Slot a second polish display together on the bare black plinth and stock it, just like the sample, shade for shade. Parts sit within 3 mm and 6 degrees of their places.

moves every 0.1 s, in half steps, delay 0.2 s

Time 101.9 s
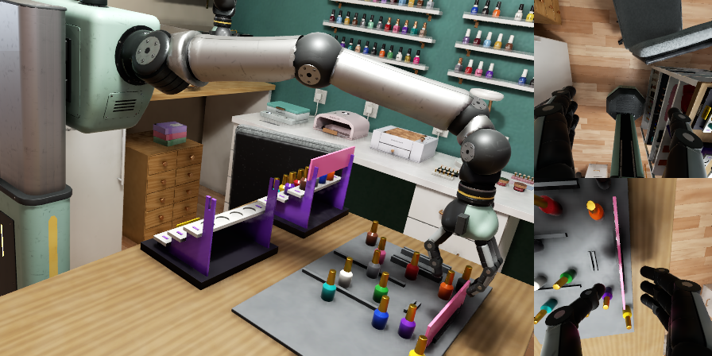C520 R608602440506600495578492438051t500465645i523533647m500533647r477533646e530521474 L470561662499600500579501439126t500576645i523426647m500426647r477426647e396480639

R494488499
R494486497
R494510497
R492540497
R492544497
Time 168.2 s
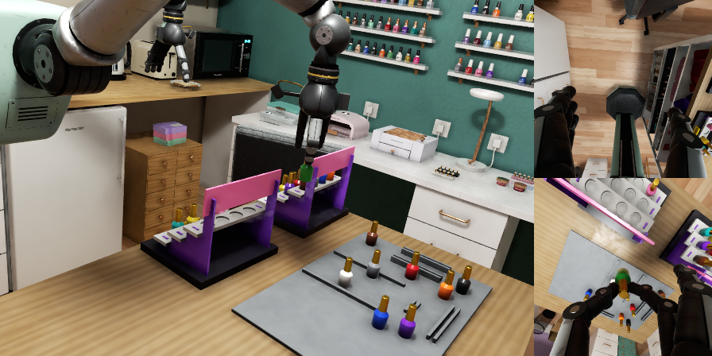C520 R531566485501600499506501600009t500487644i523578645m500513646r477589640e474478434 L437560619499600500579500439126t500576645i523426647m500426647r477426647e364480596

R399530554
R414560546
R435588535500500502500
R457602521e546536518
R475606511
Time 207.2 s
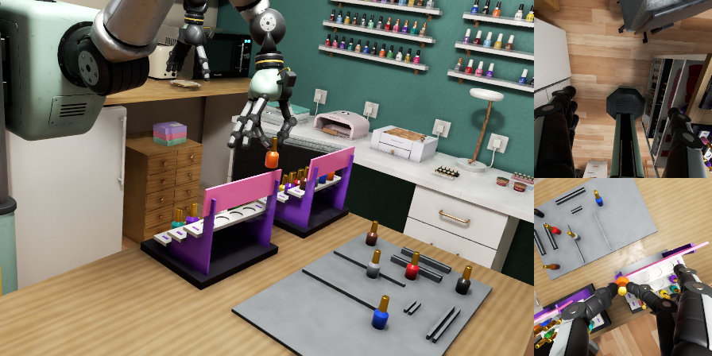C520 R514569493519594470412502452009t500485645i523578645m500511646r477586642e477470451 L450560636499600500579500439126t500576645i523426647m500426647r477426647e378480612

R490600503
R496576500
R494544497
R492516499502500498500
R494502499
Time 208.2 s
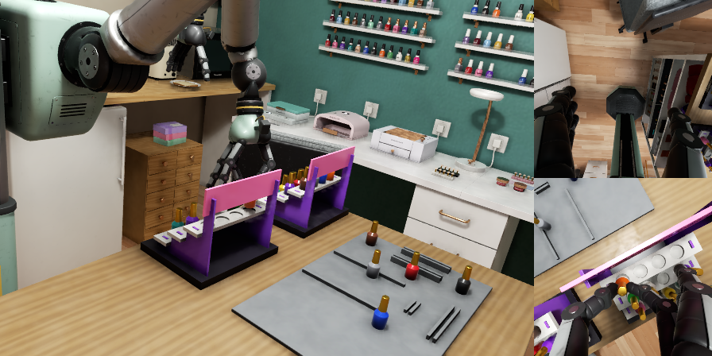C520 R510592494516594470411501455009t500485645i523578645m500511646r477586642e492479457 L451560636499600500579500439126t500576645i523426647m500426647r477426647e378480612

R498498500
hold
hold
R498500498
R498504498498500502500
R498508498m500482492
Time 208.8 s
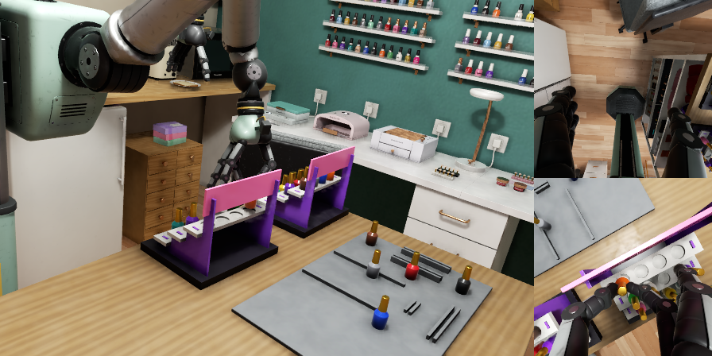C520 R510592494516594470410501455009t500485645i523578645m500511646r477586642e493479457 L451560636499600500579500439126t500576645i523426647m500426647r477426647e377480612

R498508500498500502500
R498508500
R498506500
R496506498
hold
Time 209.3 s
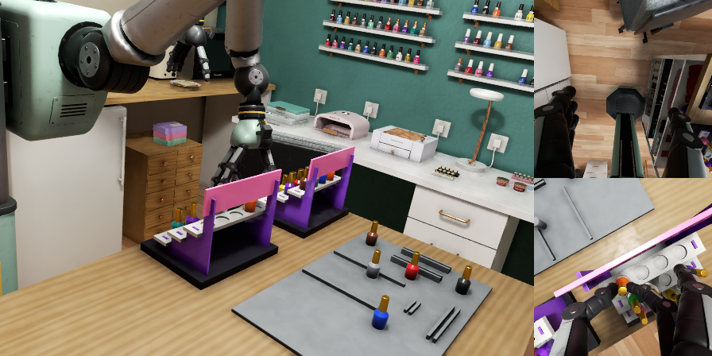C520 R511595494515594468410499455009t500485644i523578645m500512646r477586642e495480459 L451560636499600500579500439126t500576645i523426647m500426647r477426647e377480612

R496498500
R498498500
hold
hold
hold
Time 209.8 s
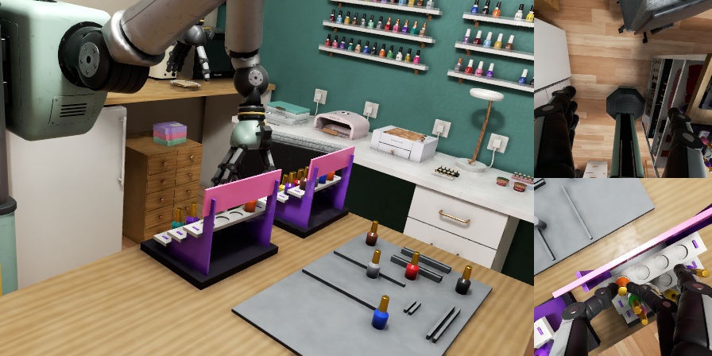C520 R511595494515594468410499455009t500485644i523578645m500512646r477586642e495480459 L451560636499600500579500439126t500576645i523426647m500426647r477426647e378480612

hold
Rt500509497m500487495
Rt500503499m500496499
Rt500499500m500501500
hold
Rt500499500
Rt500499500m500501500
Rt500497500m500503500
Rt500494500i500509495m500507500r500506496
Ri500514492m500505500r500509494
Rt500497500i500514492r500509494
R496492500i500513491r500508494
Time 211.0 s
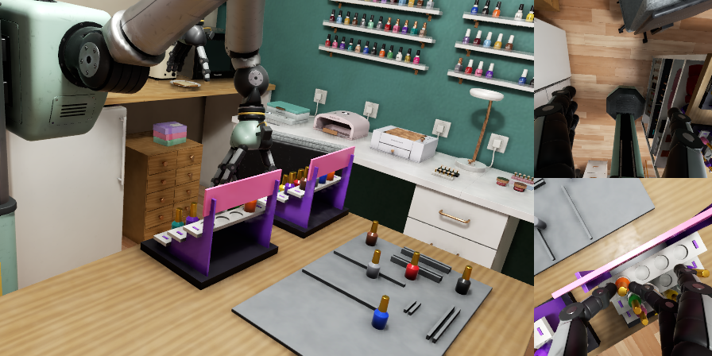C520 R511595494515594468410499455020t500480645i523582643m500518647r477588640e495480459 L451560636499600500579500439126t500576645i523426647m500426647r477426647e377480612

R496476500t500501500i500512491
R498452500r500504496
R502424498r500504496
R515412494500496500500i500502498
R549428482500490500500r500506495
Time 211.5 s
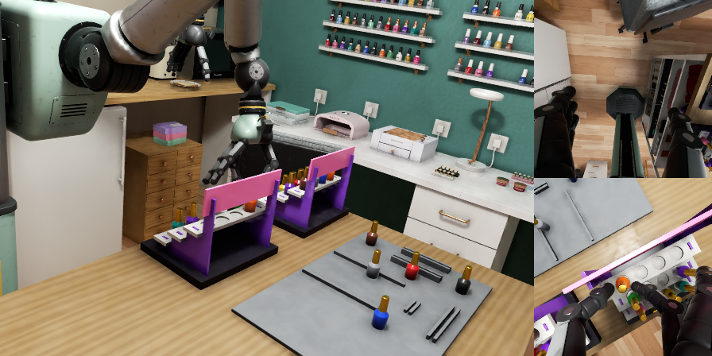C520 R511588494515594468411499455023t500479645i523601631m500520647r477597634e488476456 L451560636499600500579500439126t500576645i523426647m500426647r477426647e377480612

R582452468500486500500i500501499
R601476462500484500500
R605494460500482500500
R606504458500480498500
R604508458500480496500
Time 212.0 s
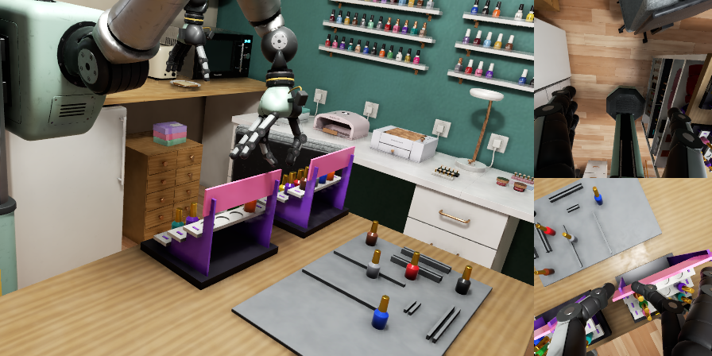C520 R530574487517594471416499446023t500479645i523602629m500520647r477602630e484476449 L451560636499600500579500439126t500576645i523426647m500426647r477426647e378480612

R599512459500482496500e525516509
R601516460498482498500
R603518460498480496500
R603522460500480496500
R601526460500482498500
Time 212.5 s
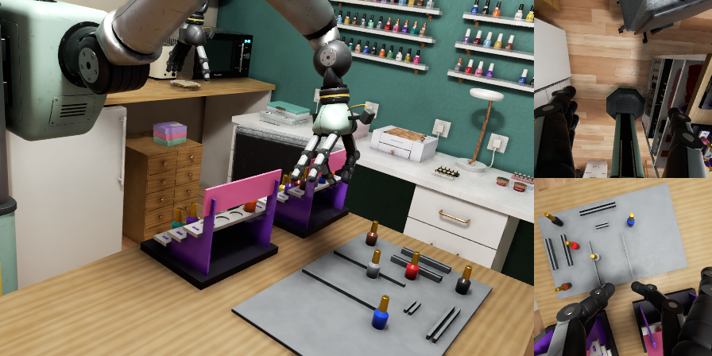C520 R559577476522594474427499432023t500479645i523602629m500520647r477603629e491481451 L450560636499600500579500439126t500576645i523426647m500426647r477426647e377480612

R602528458500482498500
R601530460500482496500
R599532461500482496500
R597534461500482498500
R595538461500482498500
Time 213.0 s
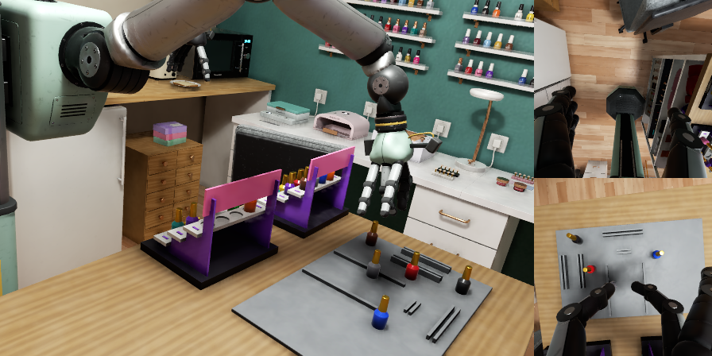C520 R588585466527594479440500420023t500479645i523602629m500520647r477603629e503492457 L451560636499600500579500439126t500576645i523426647m500426647r477426647e377480613

R589542464500484496500
R578544467500486496500
R555540476500490496500
R530534485498494498500
R511520493
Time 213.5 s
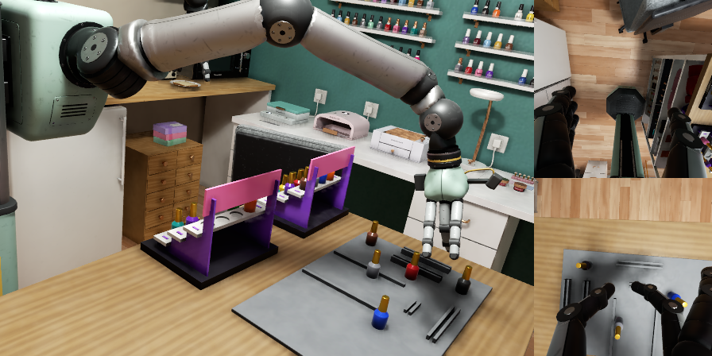C520 R613596457530594484452500412023t500479645i523602629m500520647r477603629e515509467 L451560636499600500579500439126t500576645i523426647m500426647r477426647e377480613

R500506498500498498500
hold
hold
hold
hold
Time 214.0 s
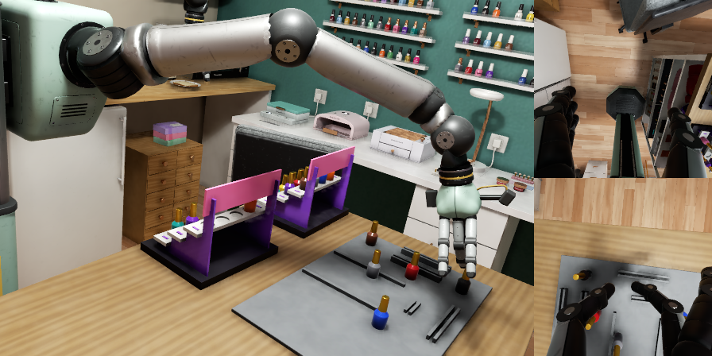C520 R616600456531594484454500411023t500479645i523602629m500520647r477603629e516512468 L450560636499600500579500439126t500576645i523426647m500426647r477426647e377480613

R494498501
hold
hold
hold
B503500500
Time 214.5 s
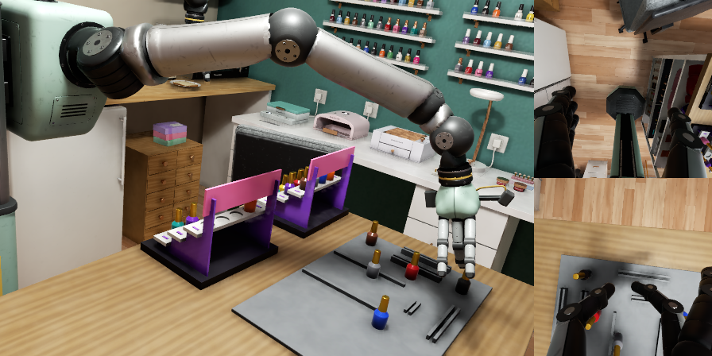C520 R616600456531594484454500411023t500479645i523602629m500520647r477603629e516512468 L451560636499600500579500439126t500576645i523426647m500426647r477426647e377480613

B513500500
B526500499
B536500499
B541501499
B540501500
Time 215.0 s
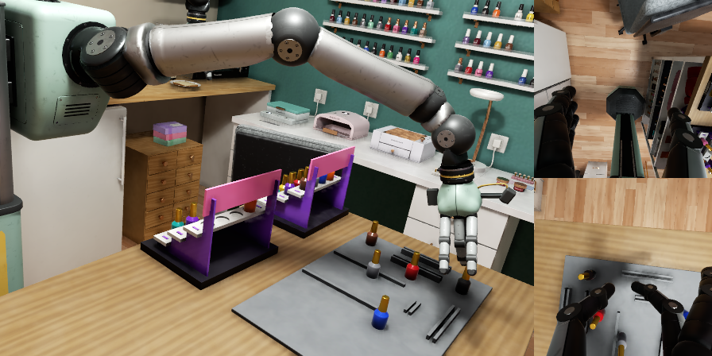C520 R619599461531594485454501411023t500479645i523602629m500520647r477603629e522513476 L455560641500600500579500439126t500576645i523426647m500426647r477426647e384480620

R492494497 B534500500
B522500499
B509500499
hold
hold
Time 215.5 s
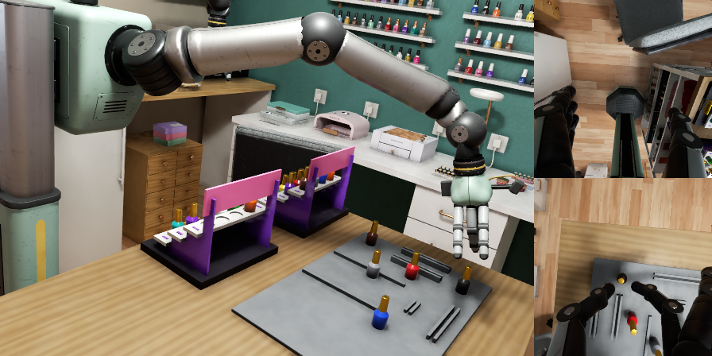C520 R631600476530594484454500411023t500479645i523602629m500520647r477603629e531512487 L467561657499600499579500439126t500576645i523426647m500426647r477426647e392479633

hold
hold
hold
hold
hold
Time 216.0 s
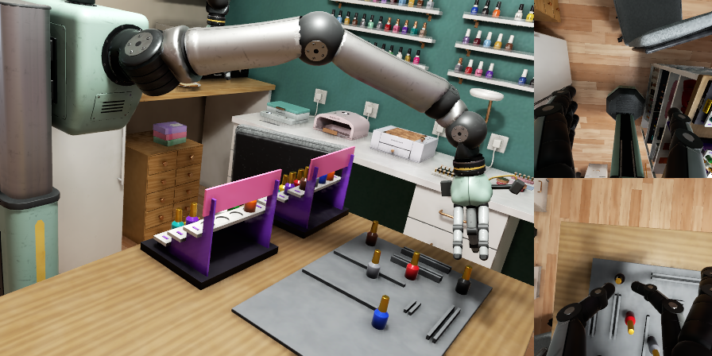C520 R630600475531594484454500411023t500479645i523602629m500520647r477603629e531512488 L466560656499600500579500439126t500576645i523426647m500426647r477426647e393480632

hold
hold
R498486504
R499482508
R499506508
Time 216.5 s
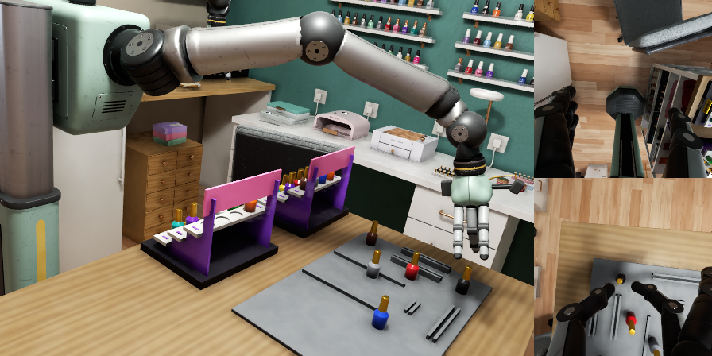C520 R630600475531594484454500411023t500479645i523602629m500520647r477603629e531512488 L466560655499600500579500439126t500576645i523426647m500426647r477426647e392480632

R497538506
R498546502
R498534500
R496516500
hold
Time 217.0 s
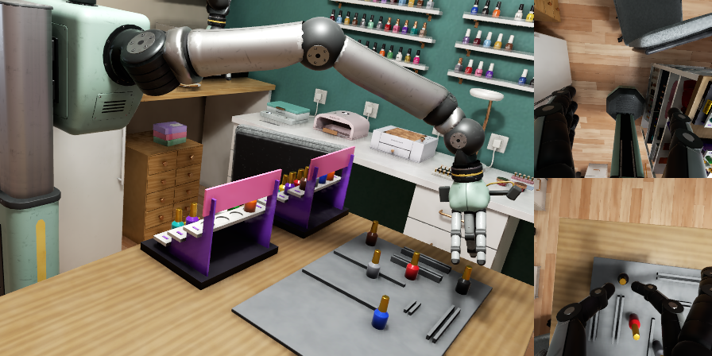C520 R631606476530594484454500411023t500479645i523602629m500520647r477603629e532516489 L466560656499600500579500439126t500576645i523426647m500426647r477426647e392480632

hold
hold
hold
hold
R496506500t500499500m500501500
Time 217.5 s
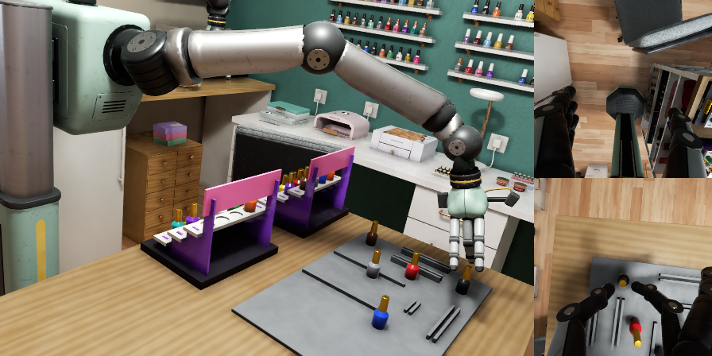C520 R631607476531594484454500411023t500479645i523602629m500520647r477603629e533516489 L466560656499600500579500439126t500576645i523426647m500426647r477426647e392480632

R496516500
R498528500
R498534500t500499500
R496530500
R494522497
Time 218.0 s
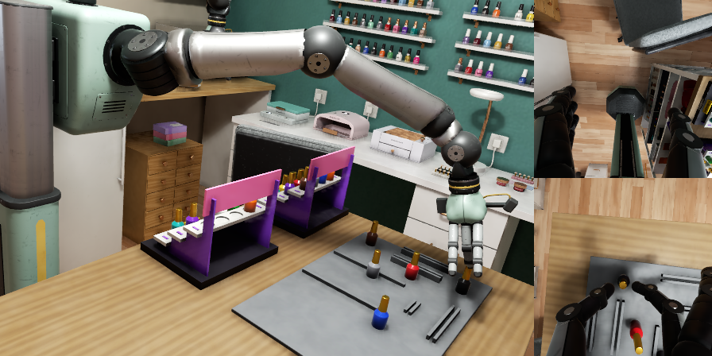C520 R631613477530594484454500411024t500479645i523602629m500520647r477603629e534520490 L466560656499600500579500439126t500576645i523426647m500426647r477426647e392480632

R496510500
hold
hold
hold
hold
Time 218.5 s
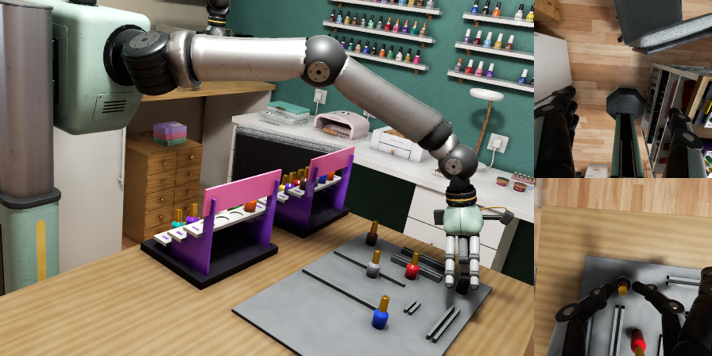C520 R631617476531594484454500411025t500478645i523602629m500520647r477603629e534522490 L466560656499600500579500439126t500576645i523426647m500426647r477426647e392480632

R494494499
hold
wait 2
R496496500t500504500m500495500
Rt500505500m500494500
Rt500505500m500494500
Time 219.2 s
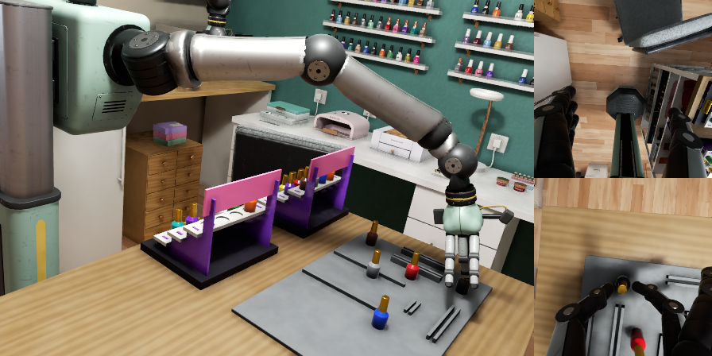C520 R631617476531594484454500411024t500478645i523602629m500520647r477603629e534522490 L466560656499600500579500439126t500576645i523426647m500426647r477426647e392480632

Rt500505500m500494500
Rt500505500m500494500
Rt500505500m500494500
Rt500502499m500495498
Rt500507497i500496504m500488494r500498502
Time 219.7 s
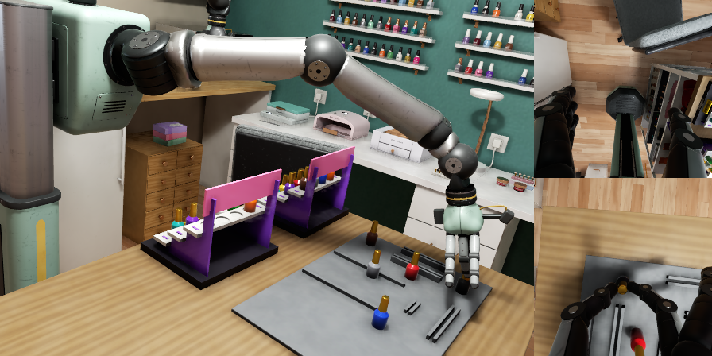C520 R631617476531594484454500411011t500484645i523602629m500513648r477603629e534522490 L466560656499600500579500439126t500576645i523426647m500426647r477426647e392480632

Rt500511495i500494505m500481490r500494505
Rt500513494i500494505m500481490r500492507
Rt500513494i500494505m500481491r500493506
Ri500494505r500494505
Ri500493505r500494504
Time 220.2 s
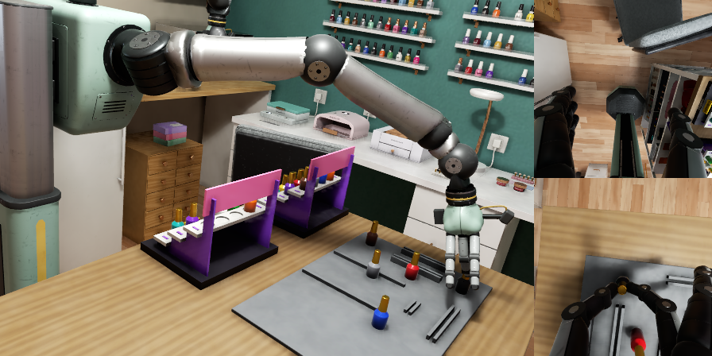C520 R631617476531594484454500411008t500485645i523596634m500511646r477596635e534522490 L466560656499600500579500439126t500576645i523426647m500426647r477426647e392480632

Rr500495503
hold
R494484499i500496503r500495503
R494462501i500495503r500494504
R482438512500508498500
